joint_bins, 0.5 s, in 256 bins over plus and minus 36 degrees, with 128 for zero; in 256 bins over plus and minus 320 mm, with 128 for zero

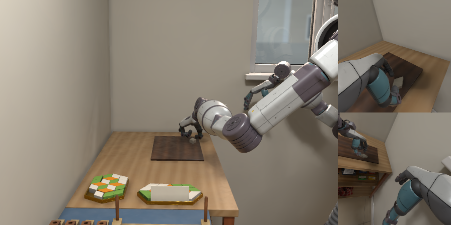R joints 15 26 6 133 24 -98 13, 528 -316 1003, 0 -1 -100, 100 0 0, 119, tips 21 -14 152, 30 130 154, 6 130 155. L joints 51 24 -54 87 27 -58 63, 773 -14 858, 2 -38 -93, -100 -8 1, 19, tips 24 -30 133, 26 -86 136, 9 -54 93. Torso joints 553. Base. Camera -196 1636 1384, 55 -81 -20, -83 -56 1

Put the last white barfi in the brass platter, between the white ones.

128 128 128 128 128 128 128 255 128 128 128 128 128 128 128 128 128 128 124 127 125 126 129 128 42 128 128 128 128 128 128 128 128 128 128 128 128 128
